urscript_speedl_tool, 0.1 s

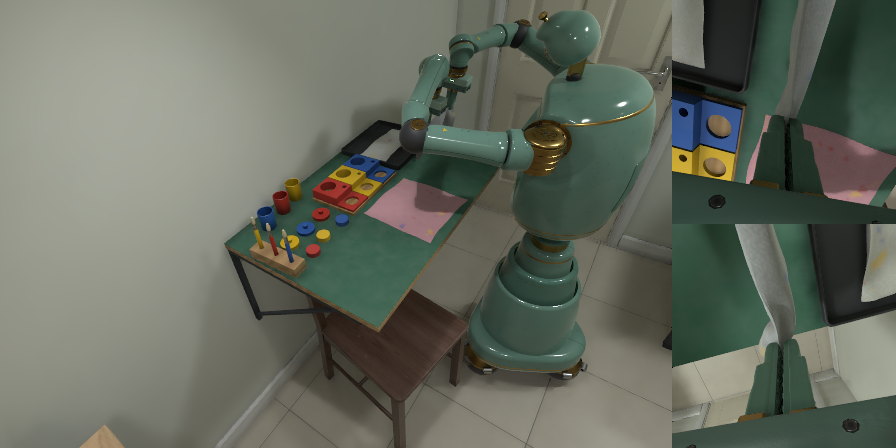R 352 654 1392, -10 99 8, -79 -13 60, 2. L 231 654 1236, -10 99 8, 79 13 -60, 2. Base. Camera 1782, -8 65 76, 99 12 0

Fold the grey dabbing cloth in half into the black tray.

speedl(in_tool([-0.006, 0.011, -0.007, 0.00, 0.00, 0.00]), a=5) # right
rq_move(255) # right
speedl(in_tool([-0.003, -0.010, 0.001, 0.00, 0.00, 0.00]), a=5) # left
rq_move(255) # left
set_base([0.000, 0.000, 0.00])
